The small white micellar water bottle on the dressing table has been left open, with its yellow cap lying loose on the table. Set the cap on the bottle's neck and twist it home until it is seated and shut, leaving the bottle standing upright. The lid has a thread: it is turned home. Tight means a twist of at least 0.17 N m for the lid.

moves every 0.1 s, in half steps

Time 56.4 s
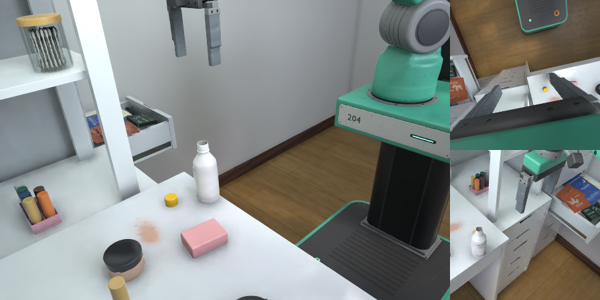C529 R479545430500600500565500424110e570468446

R500500500500500500460
R498504491500500500460
R492514480500500500460
R481530457
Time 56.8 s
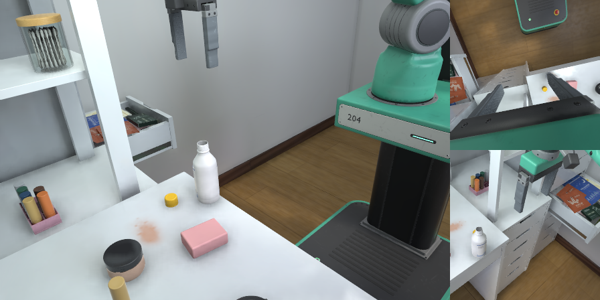C529 R478547428500600500565500424096e569468446

R470546432500500500460
R463558412500500500460
R459564402500500502464
R458568398
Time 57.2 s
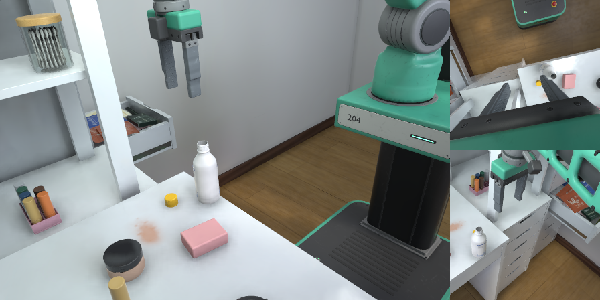C529 R470558411500600501565500424069e559475439

R458568398
R463574410
R469580429
R479588450
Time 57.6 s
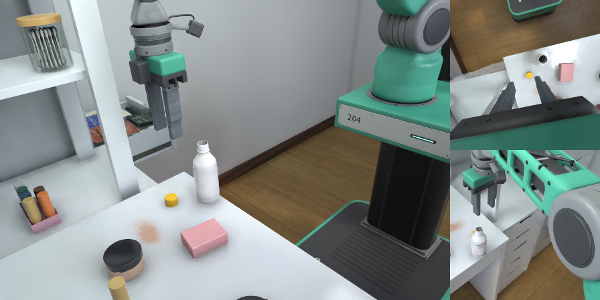C529 R464573395500600501565500424047e549486430

R485594468
R492596480
R493590486
R494574490
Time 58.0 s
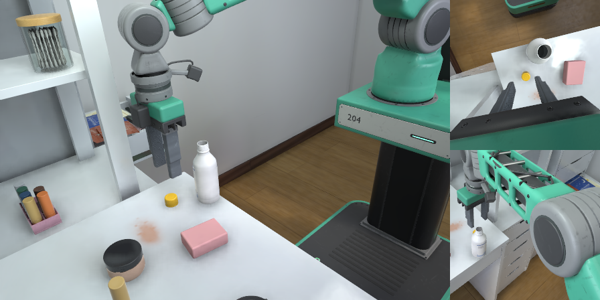C529 R462591390500600500565500424047e544495426

R495554493
R499530496
hold
hold
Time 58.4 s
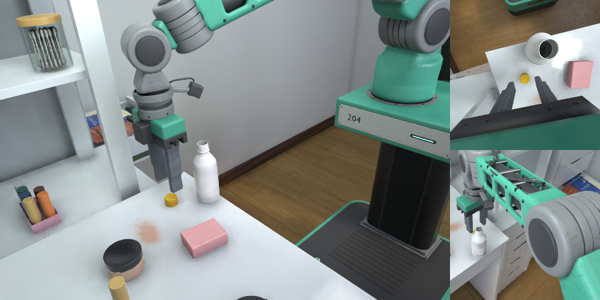C529 R462597390500600500565500424047e542498425

hold
hold
R500508500
R500518500
R500534500
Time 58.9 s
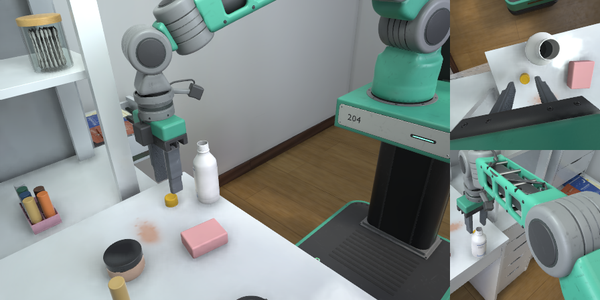C529 R462598390500600500565500424047e542498425

R498540500
R500542500
R500538500500500500460
R500528500500500500460
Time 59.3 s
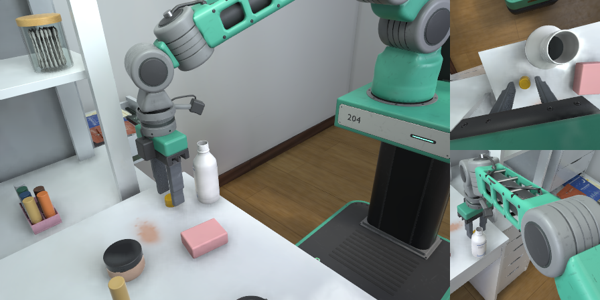C529 R462606390500600500565500424047e540502424

R500518500500500500460
R500508500
R500502500500500500463
hold
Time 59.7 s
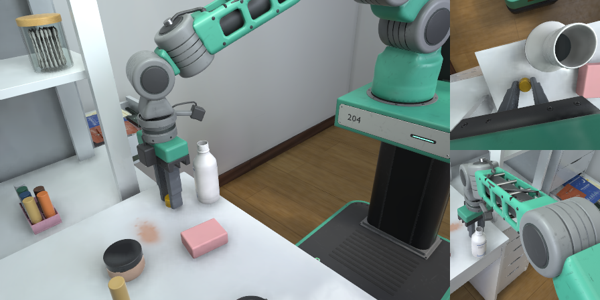C529 R462608390500600500565500424027e540503424

hold
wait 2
R500486500
R500466500500496500500
R500432500500484500500
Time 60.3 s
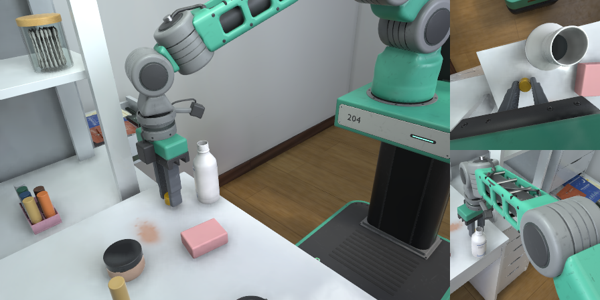C529 R462605390500600500566500425027e540502424

R502406500500466500500
R504388501500438500500
R506382501500412498500
R512386503500396498500
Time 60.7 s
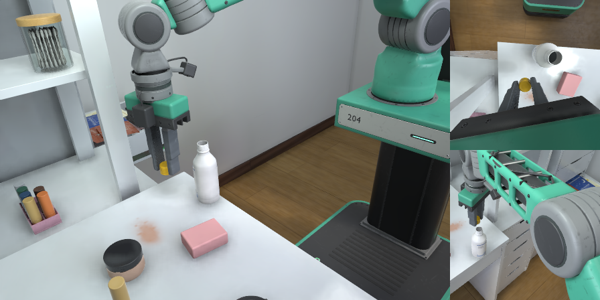C529 R462585390499600500589500454027e545493426

R518396504502388498500
R534422506502386500500
R550448507502386500500
R563472510500388498500
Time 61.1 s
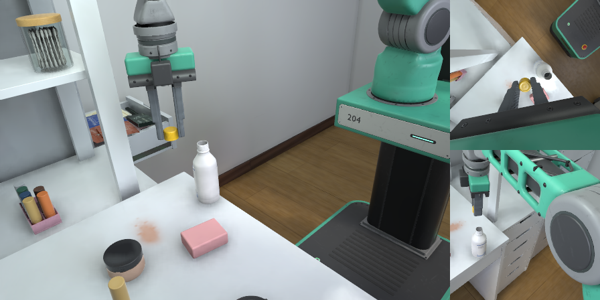C529 R468569391499600500596501529027e552484429

R565484511500396498500
R555494509500416498500
R541498507500440498500
R526500504500464500500
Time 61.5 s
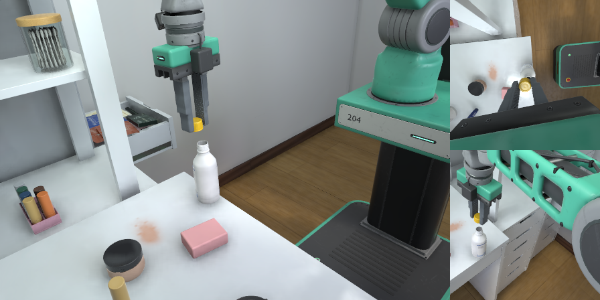C529 R479567392500600500563500577027e561477432

R512502503500484500500
hold
R500500500
hold
hold
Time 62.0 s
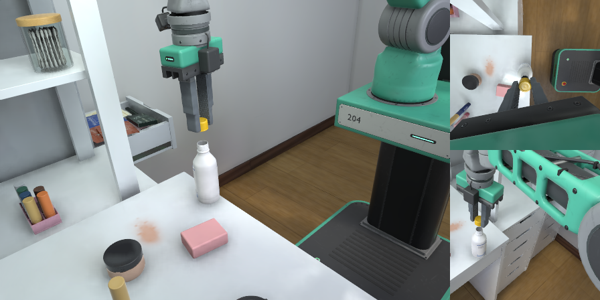C529 R481567393500600500558500582027e562476432

R500506500
R500514500
R500524500
R500530500
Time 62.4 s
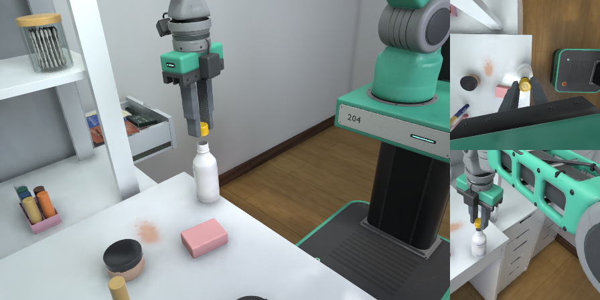C529 R481570393500600500558500582027e561476432

R500532500
R502530500
R502526500
R502522500
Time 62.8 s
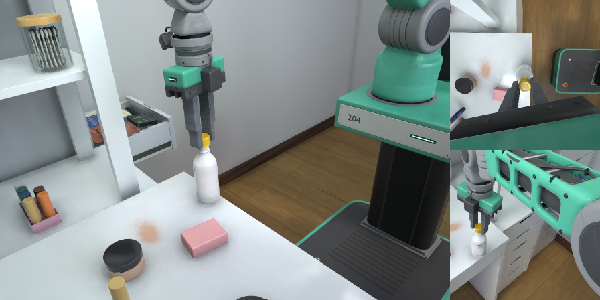C529 R481576393500600500558500582027e560478431

R500518500
R500516500
R500512500
R500512500500500498500
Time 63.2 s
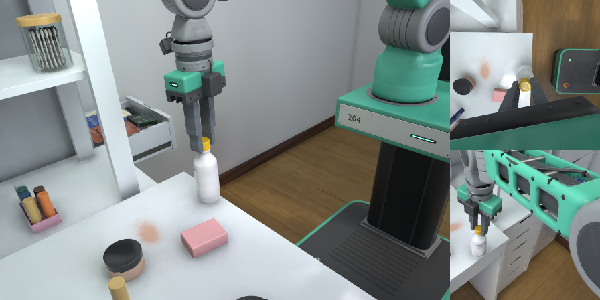C529 R481578393500600500558500582027e560478431

hold
hold
hold
R502514502500522500500
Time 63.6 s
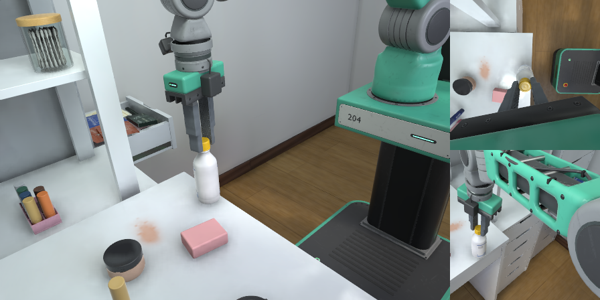C529 R481578393500600500559500581027e559478431

R502514502500548500500
R502514500500578500500
R502514500500598498500
R502514500500612498500
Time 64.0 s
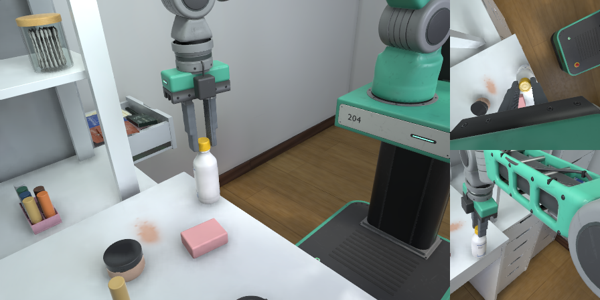C529 R481578393500600500592500539027e559478431

R502516500500618498500
R502516500500622500500
R502516500500624498500
R500516502500624498500
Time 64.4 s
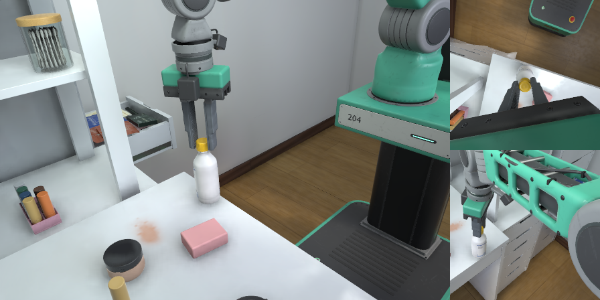C529 R481578393500600500592500460027e559478431

R500516502500622498500
R502518502500622500500
R502522500502624500500
R502526500502624498500
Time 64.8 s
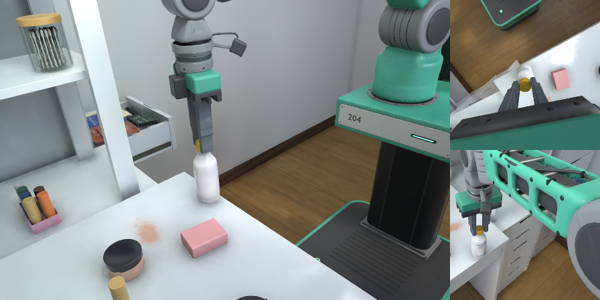C529 R481578393500600500533500406027e559479431

R502528502500622498500
R503532503500624498500
R503536503502624498500
R503538503502622498500
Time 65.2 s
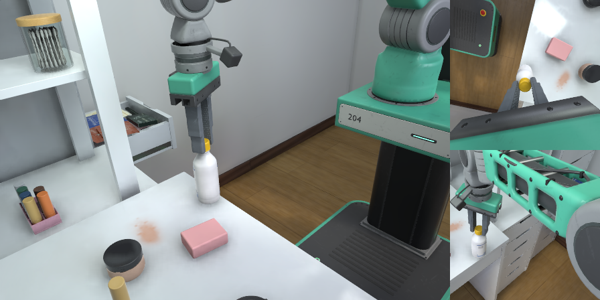C529 R481578393500600500454500411027e559479431

R505542503502624498500
R505546503502624498500
R505548503503622497500
R505548503503610497500
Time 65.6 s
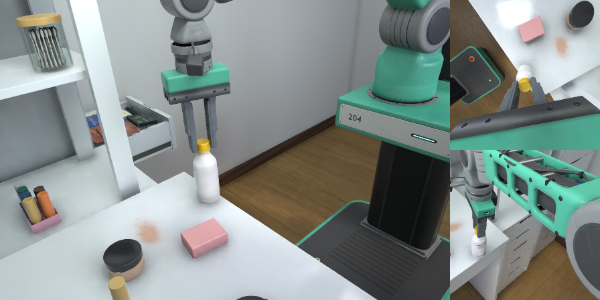C529 R481578393501600500404501473027e559479430

R505550505503596497500
R505548505502582498500
R507548504503570497500
R507548504503560497500
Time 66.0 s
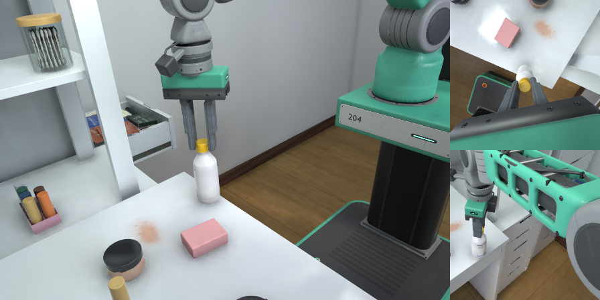C529 R481579393500600500403500525027e559479431

R505548503503556497500
R505548503503552497500
R505548505503548497500
R496504499500500500500
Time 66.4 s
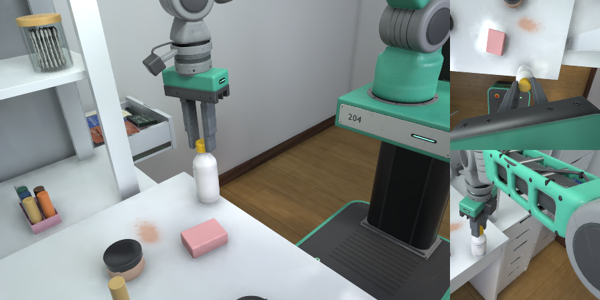C529 R481579393501600500415500553027e558479431

hold
hold
R500504498
hold
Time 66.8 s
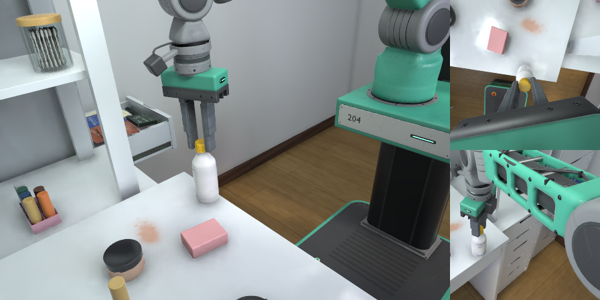C529 R480578393501600500411500545027e559479431

R500500500
hold
hold
hold
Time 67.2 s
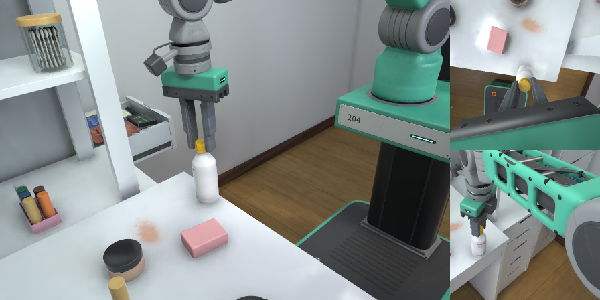C529 R480578393501600500411500545027e559479431

hold
R500500500500500500514
hold
hold
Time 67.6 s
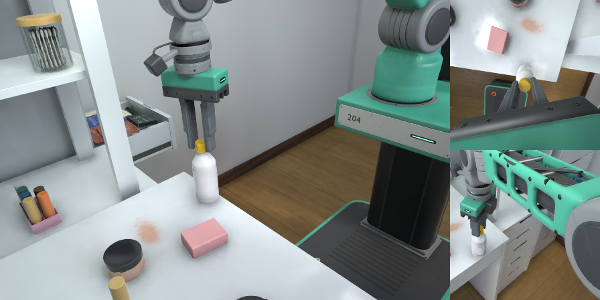C529 R480578393500600500411500545030e559479431

hold
hold
hold
R500496500500500500519
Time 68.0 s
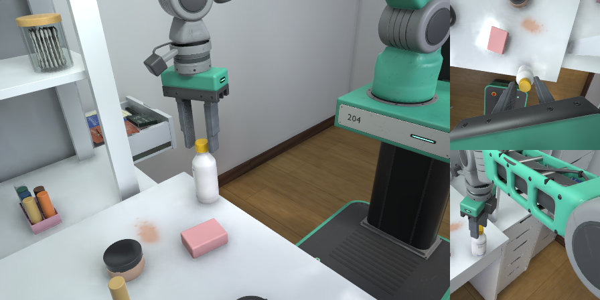C529 R480578393501600500411500545045e559479431

R500488500
R500470500
R503448503
R512428509
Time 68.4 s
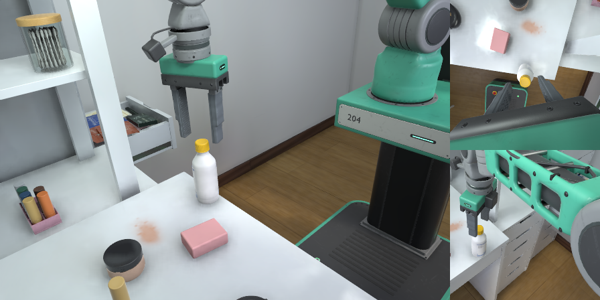C529 R481571393500600500411500545060e560477431

R522418519
R526426522500500500500
R524446522
R515468514
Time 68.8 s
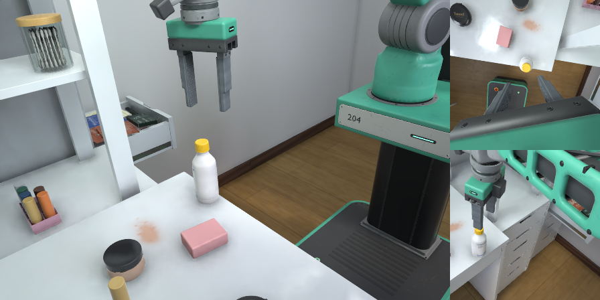C529 R485558397500600500411500545060e567472435

R508486508
R502496502
hold
hold
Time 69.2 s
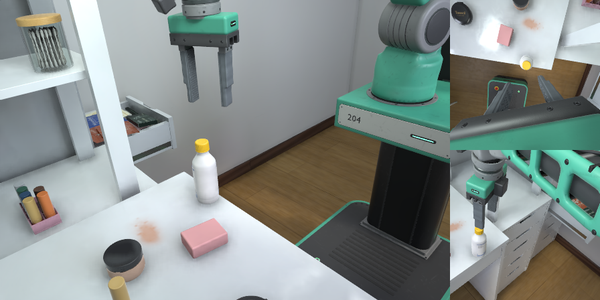C529 R486557397500600500411500545060e568471436

hold
hold
hold
hold
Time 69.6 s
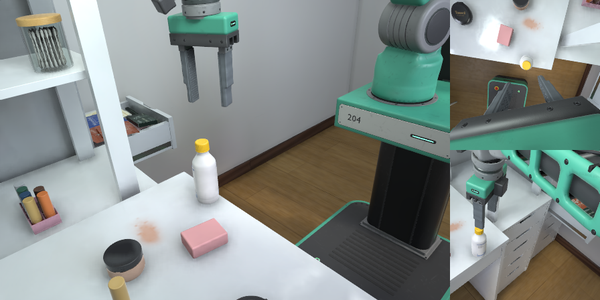C529 R486557397500600500411500545060e568471436

hold
hold
hold
hold
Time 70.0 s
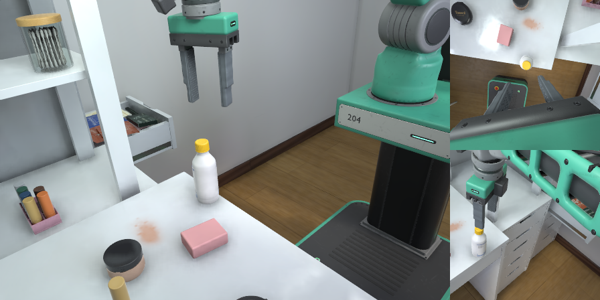C529 R486557397500600500411500545060e568471436

done
